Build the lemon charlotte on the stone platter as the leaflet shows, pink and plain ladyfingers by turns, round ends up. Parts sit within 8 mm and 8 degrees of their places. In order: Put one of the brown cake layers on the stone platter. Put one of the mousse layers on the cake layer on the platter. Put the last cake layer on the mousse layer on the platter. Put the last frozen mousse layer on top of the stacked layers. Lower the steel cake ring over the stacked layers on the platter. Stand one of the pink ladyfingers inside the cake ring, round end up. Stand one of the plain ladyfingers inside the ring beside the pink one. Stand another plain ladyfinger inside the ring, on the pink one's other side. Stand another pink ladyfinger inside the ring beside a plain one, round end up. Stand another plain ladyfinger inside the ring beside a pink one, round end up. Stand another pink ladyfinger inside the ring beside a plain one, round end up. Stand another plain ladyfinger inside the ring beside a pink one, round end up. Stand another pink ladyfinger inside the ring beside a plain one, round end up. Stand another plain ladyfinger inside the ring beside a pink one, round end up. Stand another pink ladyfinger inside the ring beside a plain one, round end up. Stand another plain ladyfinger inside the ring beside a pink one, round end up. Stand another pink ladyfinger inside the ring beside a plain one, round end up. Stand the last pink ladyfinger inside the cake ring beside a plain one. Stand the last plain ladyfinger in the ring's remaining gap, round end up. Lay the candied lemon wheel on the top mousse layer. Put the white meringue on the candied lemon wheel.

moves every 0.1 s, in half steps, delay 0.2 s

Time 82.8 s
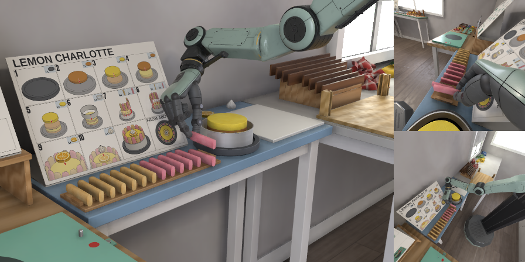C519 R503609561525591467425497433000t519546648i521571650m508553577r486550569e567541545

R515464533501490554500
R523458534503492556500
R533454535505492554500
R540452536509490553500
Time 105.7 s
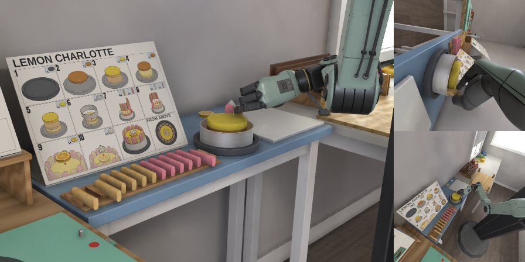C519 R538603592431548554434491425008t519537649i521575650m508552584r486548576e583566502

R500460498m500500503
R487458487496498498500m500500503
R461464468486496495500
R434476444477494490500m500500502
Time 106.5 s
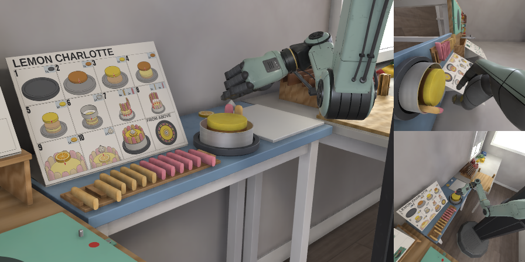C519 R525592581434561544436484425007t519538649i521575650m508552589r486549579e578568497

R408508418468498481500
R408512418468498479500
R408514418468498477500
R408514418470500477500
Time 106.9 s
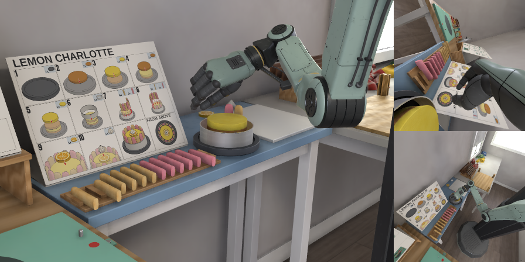C519 R505594563444578526434476429007t519538649i521575650m508552589r486549579e571570490

R410516418472502475500
R410518416471500473500
R408518416471500471500
R408518416475500470500
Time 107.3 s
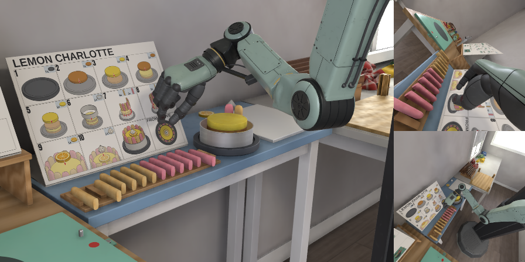C519 R486598544460591507428474435007t519538649i521575650m508552589r486549579e564570488

R410518416475500468500
R412518416477500466500
R414518418479498464500
R420518419481494464500
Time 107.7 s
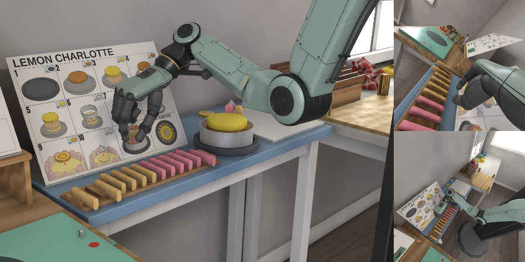C519 R467602525484598488422480440007t519538649i521575650m508552589r486549579e552567490

R427516425483492465500
R436514434485492469500
R444514443487494473500
R453514452490494477500
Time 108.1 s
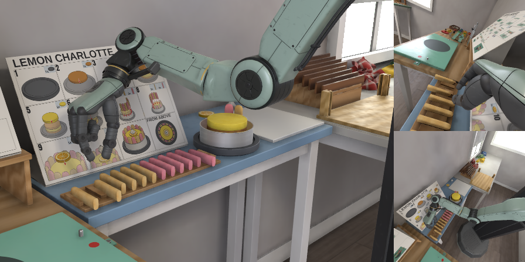C519 R451606506512596473421493439007t519538649i521575650m508552589r486549579e534559494

R467516465492496483500
R482520480497498490500
R493518491
hold
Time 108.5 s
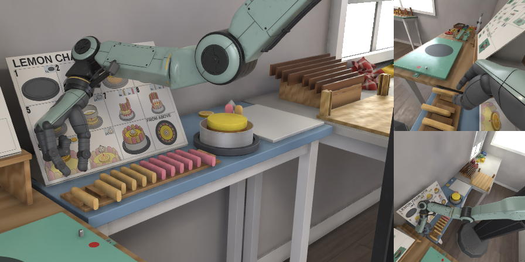C519 R441609495532589467424503436007t519538649i521575650m508552589r486549579e518549496

R500500500500500502500
hold
hold
R500502502
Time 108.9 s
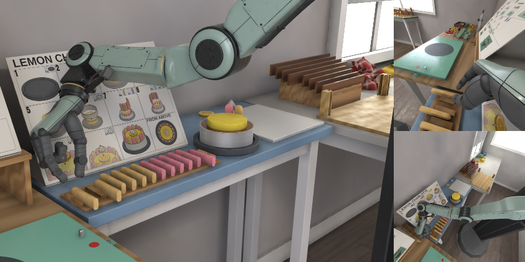C519 R440611494533588467424504435007t519538649i521575650m508552589r486549579e516547496

Re496484502
R500500500e492472505
Re490462505
Re490460505
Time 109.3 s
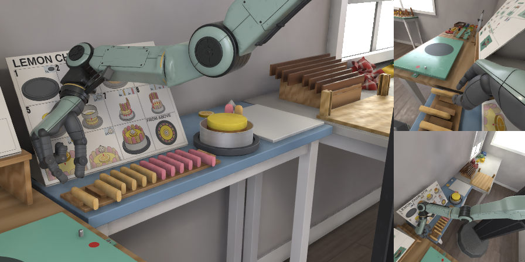C519 R440612494533588466424503435007t519538649i521575650m508552589r486549579e516546496

Re489454507
Re487452507
Re487454507
R500498500e489462507
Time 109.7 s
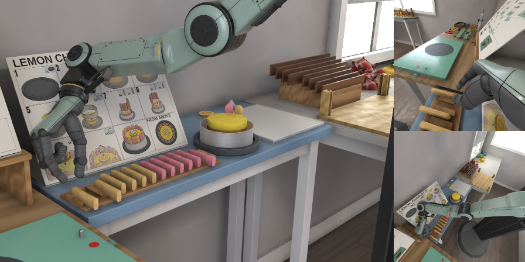C519 R440612494533588466424503435007t519538649i521575650m508552589r486549579e513537497

Re490472505
hold
R500500500
hold
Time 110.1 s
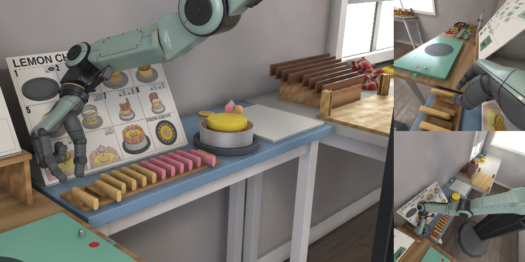C519 R440612494533588466424504435007t519538649i521575650m508552589r486549579e511527499

hold
R504510498
R507522493
R509524491
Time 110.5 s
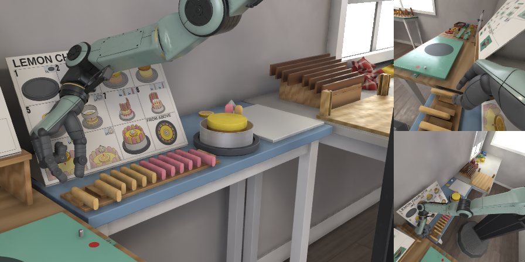C519 R440612494532588467424503435007t519538649i521575650m508552589r486549579e511527499

R507518493
R506514495
R504510496
R502506496
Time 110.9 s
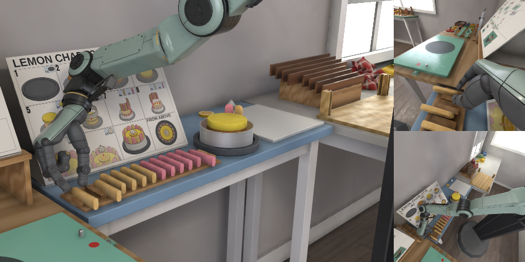C519 R442617493533588466424504435007t519538649i521575650m508552589r486549579e511527499

R502504498
hold
R500500500
hold
hold
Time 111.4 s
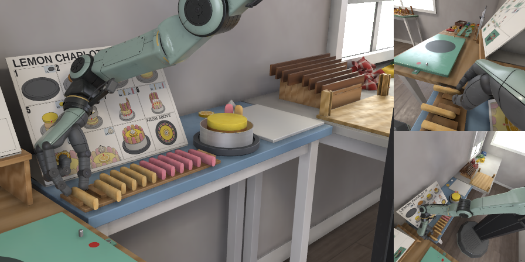C519 R443618492533588467424504435007t519538649i521575650m508552589r486549579e510527499

Rt500503500i500498500
Rt500505500i500496500
hold
Rt500504500i501496500
Rt500504500i501496500
Rt500501500i500499500
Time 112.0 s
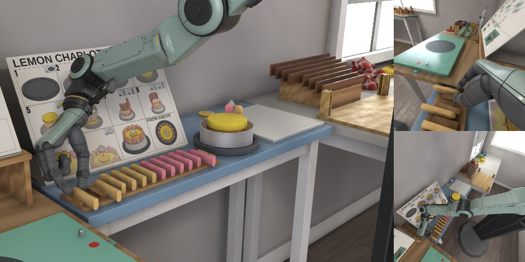C519 R442618492532588467424503435001t520542649i521572650m508552589r486549579e510527499

Rt500504498i500496498m500500499r500500499
Rt501508497i501492497m500499496r500500496
R500498500t501510497i502491497
R498494502m500500496r500500496
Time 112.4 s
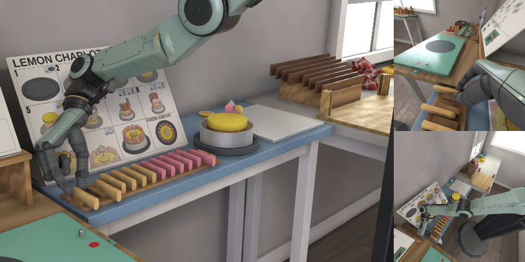C519 R442618492532588467424503435000t520543649i521570650m508552589r486549579e510527499

R496488504m500500496r500500497
R496482504m500500496r500500497
R495476507m500500496r500501497
R493470509
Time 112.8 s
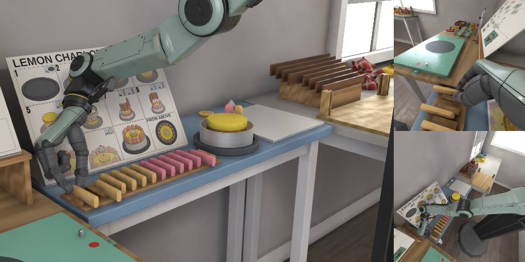C519 R442617493532588467424503435000t520544648i522570650m508552584r486549574e511528499

R498466518506500495500m500500496r500501497
R513470533515502489500
R522472544523506484500m500501497r500501497
R537478555532508477500
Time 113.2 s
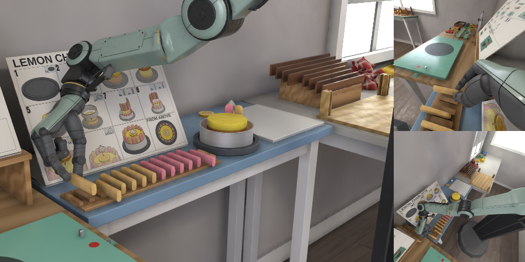C519 R441610495534589468424506435000t520544648i522570650m508552579r486550570e512530498

R548480566540512472500
R555482571546514472500m500501499r500501499
R557480575548516471500
R560478579548520471500
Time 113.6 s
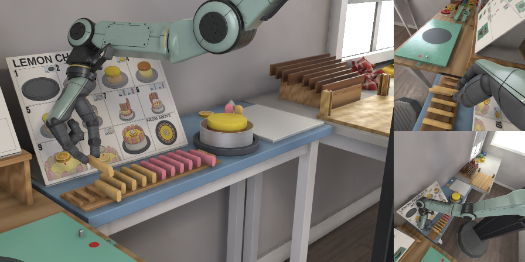C519 R449605508546588486423532445000t520544648i522570650m508553577r486551568e518536495

R560478581548522473500
R562476579548524475500
R560474579550526479500
R559474577550526481500
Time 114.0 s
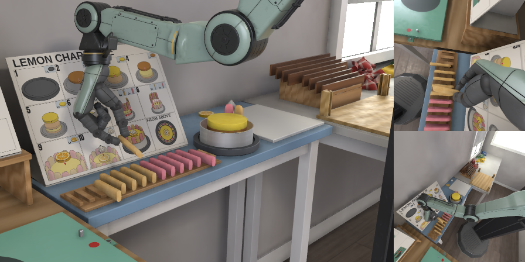C519 R463600526562578506425561474000t520544648i522570650m508554576r486552567e523540493

R561472577551526483500
R561470577551526487500
R560470579551528489500
R559470577552528493500
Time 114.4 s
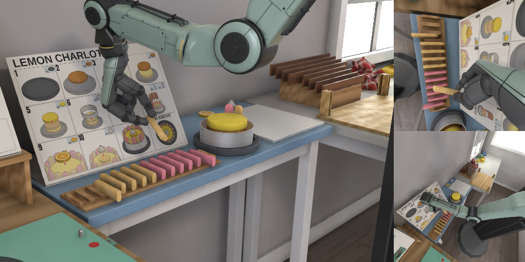C519 R477594544574565518433573514000t520544648i522570650m508554576r486552567e528544491

R559470575552526495500
R559472573552524499500
R559472573554524501500
R557474573555522505500
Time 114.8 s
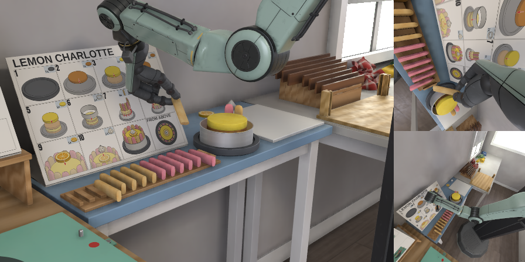C519 R491586561582553522444563554000t520544648i522570650m508554576r486552567e533547490

R555478571553520509500
R554482567553518511500
R554486565553516513500
R552494561552514515500t502508497
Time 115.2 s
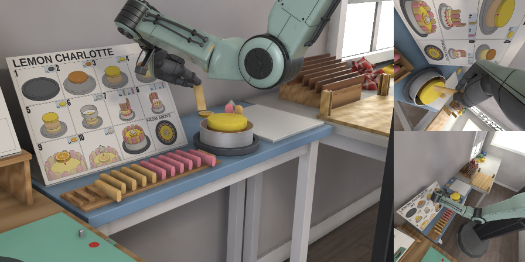C519 R504580576584548527455533583000t520544648i522570650m508554576r486552567e540550489

R545502556548510518500
R534510541538506515500
R520516524523502508500
R509516511512500503500
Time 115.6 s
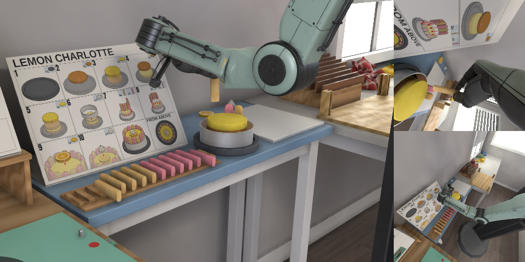C519 R515578590582547534464494593000t520544648i522570650m508554576r486552567e547553487

hold
hold
R500516496504494502500
R499530494507490505500
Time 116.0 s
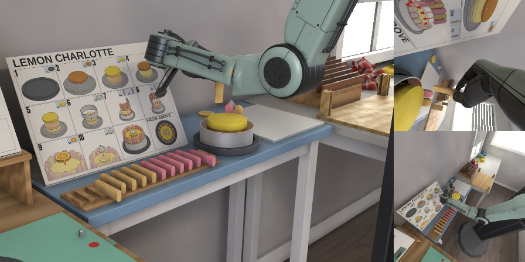C519 R518581594580546538466482592000t521544648i522570650m508554576r486552567e549554487

R502534496504492504500
R502532498
R502528498
R502522496
